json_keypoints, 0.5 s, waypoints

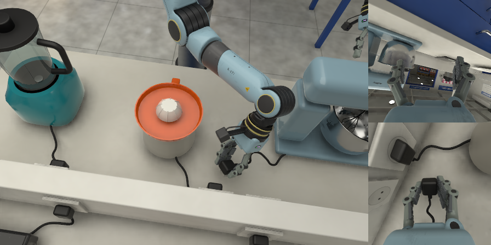R 585 -369 54, 7 -45 -89, -96 21 -18, 35. L 592 257 99, 68 -48 -55, 43 87 -23, 104. Camera 705 -648 739, -38 34 -86, 61 79 5
{"right": {"points": [577.4, -315.0, 161.0, 612.1, -374.5, 58.9, 558.9, -363.1, 49.1]}, "left": {"points": [510.0, 314.1, 164.5, 618.9, 310.7, 84.7, 565.3, 202.4, 112.6]}}

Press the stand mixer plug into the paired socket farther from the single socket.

{"right": {"points": [579.3, -272.7, 131.3, 635.2, -359.3, 66.7, 597.7, -367.1, 56.8]}, "left": {"points": [509.9, 314.3, 164.5, 618.9, 310.8, 84.7, 565.3, 202.5, 112.6]}}
